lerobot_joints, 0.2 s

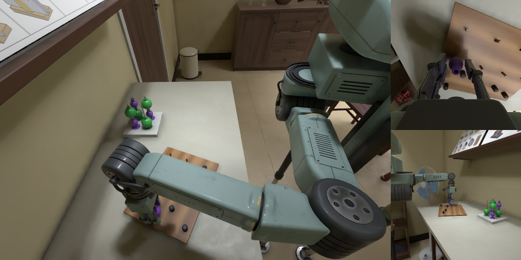R joints -96 97 85 100 82 94 165, 582 365 49, 0 0 -100, 17 -98 0, 40. Torso joints 601. Base. Camera 392 511 583, 22 -65 -72, -96 -28 -4
{"j1.pos": -96.3, "j2.pos": 97.4, "j3.pos": 85.1, "j4.pos": 100.2, "j5.pos": 81.8, "j6.pos": 93.7, "j7.pos": 165.5, "grip.pos": 34, "t1.pos": 600.8, "forward.pos": 0.0, "left.pos": 0.0, "turn_left.pos": 0.0}

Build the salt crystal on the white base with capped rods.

{"j1.pos": -96.3, "j2.pos": 97.4, "j3.pos": 85.1, "j4.pos": 100.2, "j5.pos": 81.8, "j6.pos": 93.7, "j7.pos": 165.5, "grip.pos": 22, "t1.pos": 600.8, "forward.pos": -0.1, "left.pos": 0.0, "turn_left.pos": 0.0}
